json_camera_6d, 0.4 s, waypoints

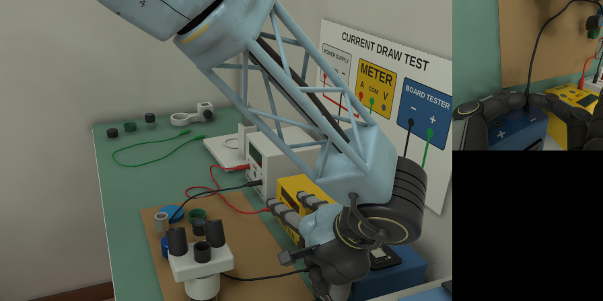R 145 203 744, -16 52 84, -28 -84 47, 3, tips 0 -15 156, 30 125 156, 0 11 158, -30 126 155. Camera 1321, -1 -89 -45
{"arm": {"position": [0.145, 0.203, 0.744], "rotation": [-0.946, 0.159, -0.283, -0.280, -0.839, 0.466], "gripper": 0.003, "thumb": [0.000, -0.015, 0.156], "index": [0.030, 0.125, 0.156], "middle": [0.000, 0.011, 0.158], "ring": [-0.030, 0.126, 0.155]}}

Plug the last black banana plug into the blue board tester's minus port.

{"arm": {"position": [0.159, 0.200, 0.748], "rotation": [-0.946, 0.162, -0.279, -0.282, -0.838, 0.467], "gripper": 0.000, "thumb": [0.000, 0.001, 0.146], "index": [0.030, 0.126, 0.157], "middle": [0.000, -0.017, 0.137], "ring": [-0.030, 0.126, 0.155]}}
